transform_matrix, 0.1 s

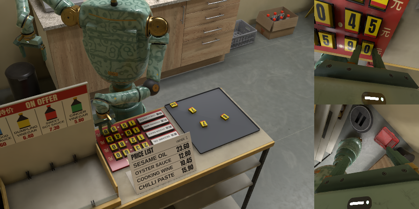R 273 -388 1100, 0 0 -100, 0 -100 0, 110. L 458 51 832, 0 1 -100, 64 -77 -1, 34. Base. Camera 1574 554 2140, -72 -15 -68, -22 97 3
right matrix: 1.000 0.000 -0.001 0.273 0.000 -1.000 0.000 -0.388 -0.001 0.000 -1.000 1.100; gripper: 0.110
left matrix: 0.767 0.642 -0.001 0.458 0.641 -0.767 0.010 0.051 0.006 -0.008 -1.000 0.832; gripper: 0.034
base: 0.000 0.000 0.000

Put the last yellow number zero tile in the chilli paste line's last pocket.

right matrix: 1.000 -0.001 -0.001 0.273 -0.001 -1.000 0.000 -0.388 -0.001 0.000 -1.000 1.100
left matrix: 0.766 0.643 0.003 0.458 0.643 -0.766 0.010 0.052 0.009 -0.006 -1.000 0.832; gripper: 0.044
